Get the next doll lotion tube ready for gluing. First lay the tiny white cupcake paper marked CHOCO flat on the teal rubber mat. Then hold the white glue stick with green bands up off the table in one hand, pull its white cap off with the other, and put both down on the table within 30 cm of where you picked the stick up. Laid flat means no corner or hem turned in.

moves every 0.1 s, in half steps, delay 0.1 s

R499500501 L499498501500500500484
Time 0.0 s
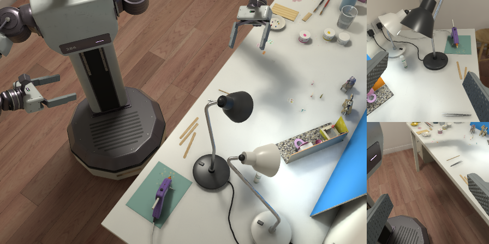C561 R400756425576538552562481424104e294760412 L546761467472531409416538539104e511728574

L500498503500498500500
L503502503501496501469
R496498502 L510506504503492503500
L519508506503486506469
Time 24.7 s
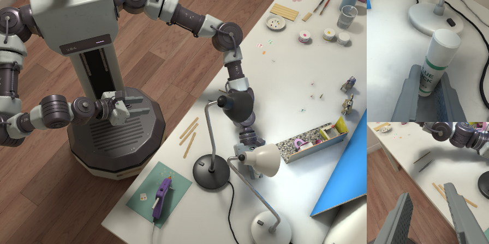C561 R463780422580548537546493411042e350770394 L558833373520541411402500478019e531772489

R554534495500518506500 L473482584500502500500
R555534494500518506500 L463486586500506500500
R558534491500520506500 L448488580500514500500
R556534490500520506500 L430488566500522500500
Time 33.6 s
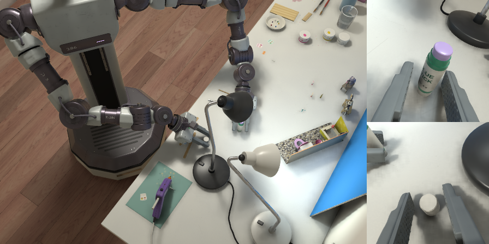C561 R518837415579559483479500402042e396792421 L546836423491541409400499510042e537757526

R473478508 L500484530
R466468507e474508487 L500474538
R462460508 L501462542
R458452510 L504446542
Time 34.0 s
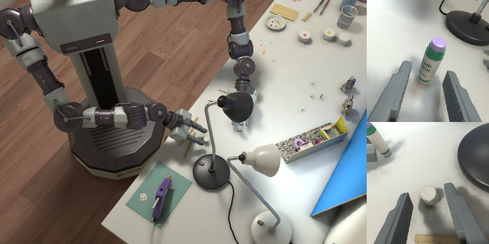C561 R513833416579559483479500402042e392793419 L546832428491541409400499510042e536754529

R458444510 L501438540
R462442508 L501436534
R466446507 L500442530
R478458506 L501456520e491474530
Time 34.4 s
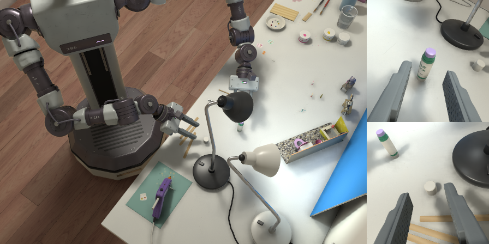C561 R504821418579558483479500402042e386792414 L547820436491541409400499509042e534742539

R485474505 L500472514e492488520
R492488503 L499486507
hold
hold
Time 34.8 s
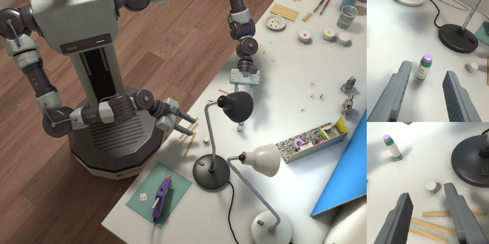C561 R503818418579559483479500402042e385791413 L548816438491541409400499510042e533740542

hold
hold
hold
hold
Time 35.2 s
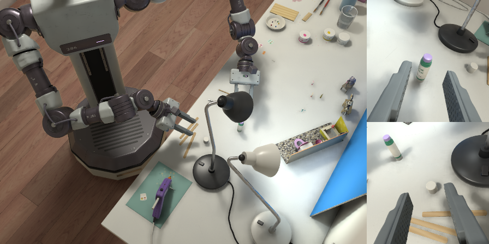C561 R503818418579559483479500402042e385791413 L547816438491541409400499510042e533740542

hold
hold
hold
hold
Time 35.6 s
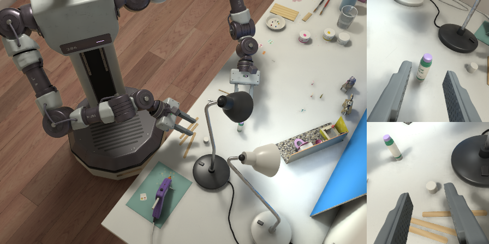C561 R503818418579559483479500402042e385791413 L548817438491541409400499510042e533740542

done
